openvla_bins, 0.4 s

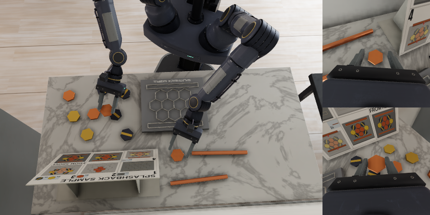R -231 4 1062, -26 93 25, -95 -29 11, 49. L 74 180 1046, -33 89 32, -91 -39 15, 67. Base. Camera 1091, 1 -37 -93

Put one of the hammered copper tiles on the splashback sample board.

204 113 135 128 116 101 90 128 128 128 128 128 128 155 128 128 128
